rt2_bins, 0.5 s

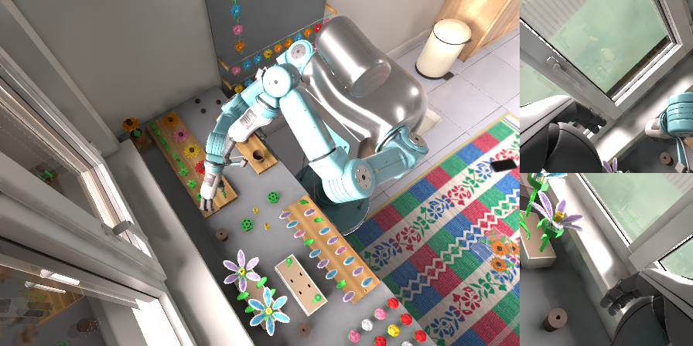R 606 -53 218, -1 0 -100, 89 46 -1, 64, tips 15 7 125, 24 86 125, 6 86 126. L 492 4 523, 0 0 -100, -100 0 0, 96, tips 15 12 123, 21 -106 124, 4 -106 125. Base. Camera 705 420 1248, -24 -40 -88, -82 57 -3

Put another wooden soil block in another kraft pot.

0 158 171 71 128 128 134 84 128 128 128 128 128 128 128 128 128 128 128 128 128 128 128 0 128 128 128 128 128 128 128 128 128 128 128 128
